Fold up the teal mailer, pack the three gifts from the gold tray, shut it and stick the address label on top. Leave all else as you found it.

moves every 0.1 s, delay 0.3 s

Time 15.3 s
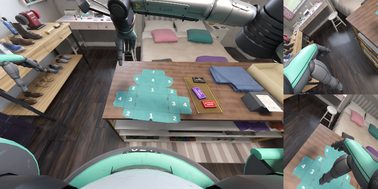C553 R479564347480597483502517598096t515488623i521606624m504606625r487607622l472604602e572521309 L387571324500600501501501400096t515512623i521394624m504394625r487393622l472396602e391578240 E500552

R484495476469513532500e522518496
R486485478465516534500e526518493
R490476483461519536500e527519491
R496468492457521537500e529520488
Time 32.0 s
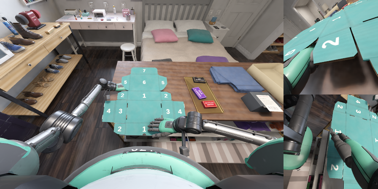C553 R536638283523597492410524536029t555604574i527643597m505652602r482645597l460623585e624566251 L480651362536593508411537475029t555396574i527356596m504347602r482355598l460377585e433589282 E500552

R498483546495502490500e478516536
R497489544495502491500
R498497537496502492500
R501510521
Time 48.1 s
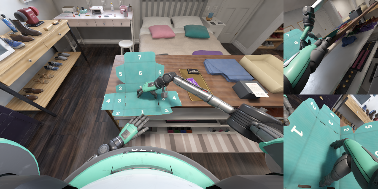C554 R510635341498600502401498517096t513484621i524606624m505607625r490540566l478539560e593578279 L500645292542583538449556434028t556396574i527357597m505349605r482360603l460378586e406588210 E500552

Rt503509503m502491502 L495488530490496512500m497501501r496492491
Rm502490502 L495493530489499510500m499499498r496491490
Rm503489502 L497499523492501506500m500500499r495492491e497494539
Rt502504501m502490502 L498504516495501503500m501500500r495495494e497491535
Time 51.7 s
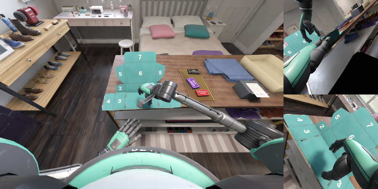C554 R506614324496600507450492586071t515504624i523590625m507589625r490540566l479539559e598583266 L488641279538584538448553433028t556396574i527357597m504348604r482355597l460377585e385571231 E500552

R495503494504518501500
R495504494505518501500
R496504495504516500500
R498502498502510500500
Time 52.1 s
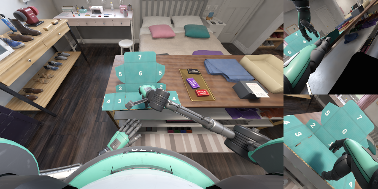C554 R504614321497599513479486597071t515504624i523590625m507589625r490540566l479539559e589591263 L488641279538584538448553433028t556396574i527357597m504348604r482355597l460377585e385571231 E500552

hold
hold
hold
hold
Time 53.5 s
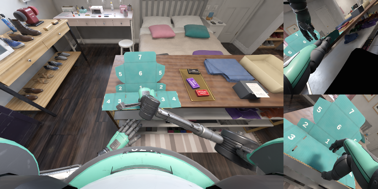C554 R503614320499599517495483598071t515504624i523590625m507589625r490540566l479539559e583594262 L488640278538584538448553433028t556396574i527357597m504348604r482355597l460377585e385570231 E500552

L493498505492506497500
L489497506489508496500
L484495506484509496500
L479492504480509498500
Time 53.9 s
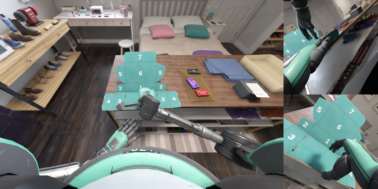C554 R503614320499599517495483598071t515504624i523590625m507589625r490540566l479539559e583594262 L486640279541586531447550432028t556396574i527357597m504348604r482355597l460377585e383567233 E500552

L474488503478509500500
L470485500476508501500
L467483497474506504500
L465480495474504507500
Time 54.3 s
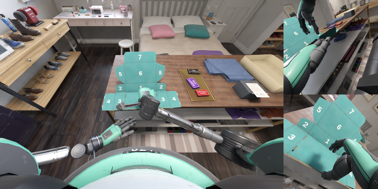C554 R503614320499599517495483598071t515504624i523590625m507589625r490540566l479539559e583594261 L479638279547588505440536428028t556396574i527357597m504348604r482355597l460377585e379558236 E500552

L464478494475502509500
L467478493477500510500
L472480493481500509500
L478484494485499508500
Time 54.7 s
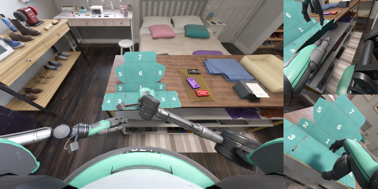C554 R503614320499599517495483598071t515504624i523590625m507589625r490540566l479539559e584594261 L463628276538585464433499426028t556396574i527357597m504348604r482355597l460377585e374537236 E500552

L484489496489499506500
L492494498494500504500
hold
L500499500500500500500
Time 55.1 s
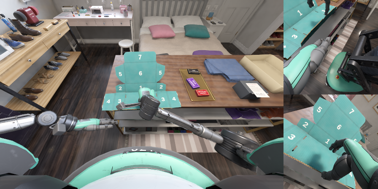C554 R503614320499599517495483598071t515504624i523590625m507589625r490540566l479539559e583594262 L453621273530579447436475428028t556396574i527357597m504348604r482355597l460377585e374529235 E500552

hold
hold
R500498502493500499500e496498509
R500498503487500499500
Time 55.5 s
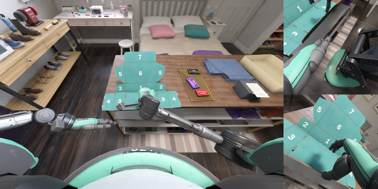C554 R503614320499599517495483598071t515504624i523590625m507589625r490540566l479539559e583594262 L452620273528578444436472428028t556396574i527357597m504348604r482355597l460377585e374527234 E500552

R500510502489500499500
R500524501494500500500
R500533501
R501535502
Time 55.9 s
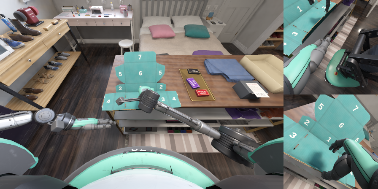C554 R503614320500600506495494600071t515504624i523590625m507589625r490540566l479539559e582594264 L452620273528578444436472428028t556396574i527357597m504348604r482355597l460377585e374527234 E500552

R500533504500500500500
R500527506
R500521504
R500515501499500500500e501500500
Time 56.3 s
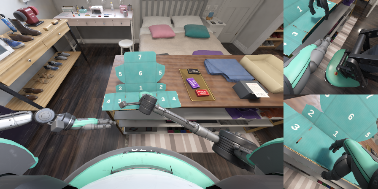C554 R503630321500600502495498600071t515504624i523590625m507589625r490540566l479539559e582595261 L452620273528578444436472428028t556396574i527357597m504348604r482355597l460377585e374527234 E500552

R500507501494500500500e497498506
R501504502488500499500m500502501 L500502503
R501503503484500499500 L499513517
R500503503482500499500 L498523533
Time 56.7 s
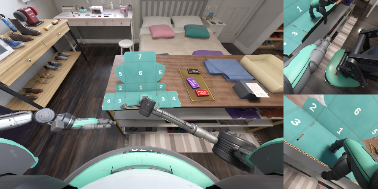C554 R502635323500600500495500600071t515504624i523590625m506589624r490540566l479539559e581595262 L452620273528578444436472428028t556396574i527357597m504348604r482355597l460377585e374528235 E500552

R500504503482500498500m500502501 L495518540500501500500
R501504502482500498500t500501501i501500501 L491508542501503500500
R501505501482500499500m500504501 L490501543501505500500
R501506501482499499500 L493499544500508500500
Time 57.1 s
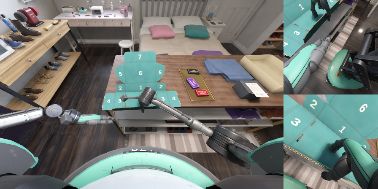C554 R502633324501598481495519598071t515503624i523589625m506588625r490540566l479539559e577594267 L451627284528578444436472429028t556396574i527357597m504348604r482355597l460377585e375541239 E500552

R501507499487499498500i502501501 L501498543500512500500
L509498541500515500500
L517498534501516501500m500498497
R501510496495499499500i502502500m501504500 L522498525501517501500m500497496
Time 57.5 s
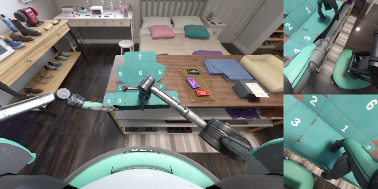C554 R502631326501593464495536593071t515503625i523589625m506589626r490540566l479539559e572593272 L448627302521578441427472437028t556396574i527357597m504349605r482356598l460377585e380555249 E500552

Rt500501499 L523499515501516500500m500500499
Ri502503500 L522500507500514500500i501497497
L519501501500513500500m500500499
Ri502504500 L515501497500511500500i502498498m500495494
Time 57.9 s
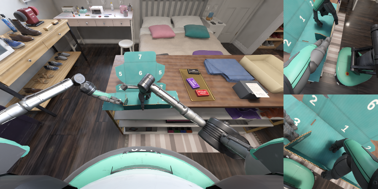C554 R502631326501593463495537593070t515503625i523588626m506589626r490540566l479539559e572593272 L454626312508578438416472454027t556396574i526359599m504349606r482355597l460377585e388565260 E500552

Rt499502500 L509501497501506500500i502499498
Li502500500
L500501499500501500500
Ri503504500m501504500 Li503501501
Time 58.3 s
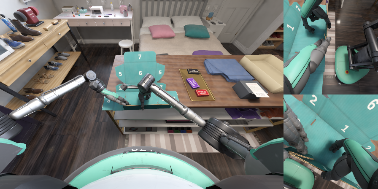C554 R502631326501593463495537593072t516503624i523588625m506589625r490540566l479539559e571593272 L461626312497578438409472469029t556396574i525355595m504350607r482355597l460377585e395569268 E500552

Lm500500499
Rt499503501i503505501 L497497511499499500500i504502502
L492492529499496500500i504502502
L480490538500496500500m500495494
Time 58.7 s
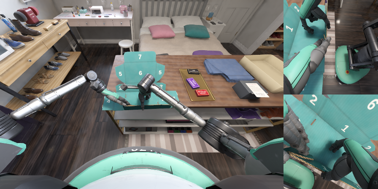C554 R502631326501593463496537593072t515503624i524589625m507590625r490540566l479539559e571593272 L461626312497579438409472469029t556396574i525355595m504350606r482355597l460377585e395569268 E500552

R500510496m500502501 L467493535i499501501
Rt498503500 L456497525i498500500
Ri503506499m499501500 L450499514
L448500509
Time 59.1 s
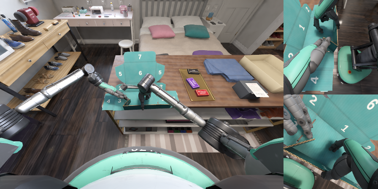C554 R502631326501593463496537593072t515504625i524589626m507592625r490540566l479539559e571593272 L453623325500578438410472465028t556396574i529357597m504350606r482355597l460377585e398568274 E500552

L449501509m500500499
Ri503506499m499500501 L460502519
Rt499501500 L477504535500500501500
Rm499499501 L496506543503498503500m500495494
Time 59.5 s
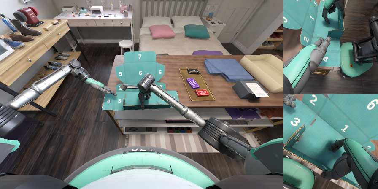C554 R502631326502593463496537593071t515505625i523589626m507592625r490540566l479539559e571593272 L431623330500578438410473465028t556396574i527357597m504350606r482355597l460377585e396565274 E500552

L510508541508494506500
Rt500501500i502506500m500499501 L521514533510492507500m500495494
Rm500499501 L532522525509493506500
L540529519508494504500m500500499
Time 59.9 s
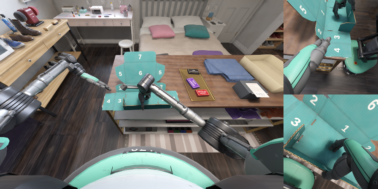C554 R502631325502593463495537593071t514504624i524589625m506591625r490540566l479539559e571593271 L427625345501581442413471459028t556396574i527357597m504350606r482355597l460377585e407563285 E500552

L544531517508495503500
Rt501501500 L529523505503498502500m498497496
Rt501500500i501505500 L502509486493503500500m496497496
Ri501503500 L484497474485507498500m495498497r496503504e494495500
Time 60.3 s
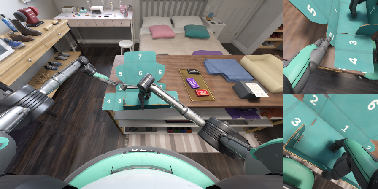C554 R502631326501593463495537593071t514505624i524591625m506590626r490540566l479539559e571593272 L442634357502589454419475447028t556396574i527357597m511349605r486353595l460377585e414567289 E500552

L479489471483509497500m494500499r497504505
Rm501500499 L487484470486505498500m494504503r497505506
L501482466491498499500m498498497r498505506
Rm501501499 L514483464496493499500m501500499r501501502
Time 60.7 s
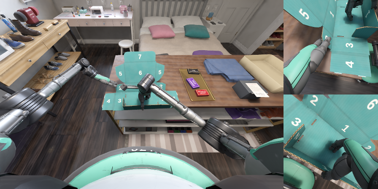C554 R502631325501593463495537593071t515504624i524590625m506589626r490540566l479539559e571593272 L440632349504584447415475454029t556396574i527357597m506347603r483352593l460377585e412567286 E500552

Ri501506500m500501500 L528485466498491499500m502496495r502500500
L539488472499489500500r502499498
L542494482499487500500i502500501
L540499491499484499500e493502489
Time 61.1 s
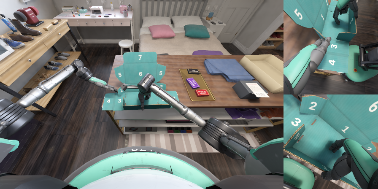C554 R502631325501593463495537593072t515503624i524590625m507590625r490540566l479539559e572593272 L442625334508579439416473453028t556396574i525356596m503351607r481356599l460377585e401568276 E500552

L537503497499482499500e497502493
Ri501505500 L535507502500482499500i501502502
Rt500502500 L532509507500483500500i500500499m501496495
L525509508500486500500i499500499
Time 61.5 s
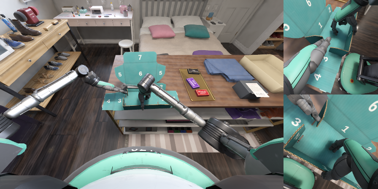C554 R502631325501593463495537593072t515503624i524590625m507590625r490540566l479539559e571593272 L462623327523578442431472434028t556396574i527356597m504350606r482356597l460377585e394569267 E500552

L513505506500492499500m501496494
hold
L500501502500500500500m500500499
hold
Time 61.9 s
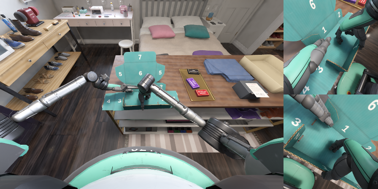C554 R502631325501593463495537593071t515504624i524590625m507590625r490540566l479539559e571593272 L472626330535578448445472421028t556396574i527357597m505349605r483356598l460377585e396572267 E500552

hold
Rt500501501 Lm500496495
hold
L500501502
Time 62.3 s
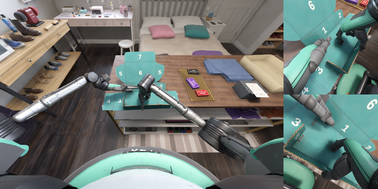C554 R502631325501593463495537593071t515504624i524590625m507590625r490540566l479539559e572593272 L473626330535578448445472421027t556396574i527357597m505352608r483356598l460377585e396572267 E500552

Lr499499500
Rt500502500 L500501502
hold
Ri501504500 Lr499499499
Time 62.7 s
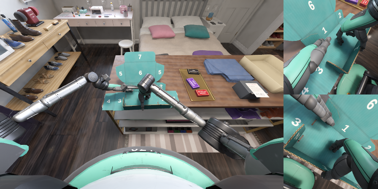C554 R502631325501593463495537593072t515503625i524590625m507590625r490540566l479539559e572593272 L473626330535578448445472421027t556396574i527357597m505350607r483356598l460377585e396572267 E500552

Lr499497497
Le503507497
Lr499499498e508516493
Rt500502499 Lr499498498e513522491
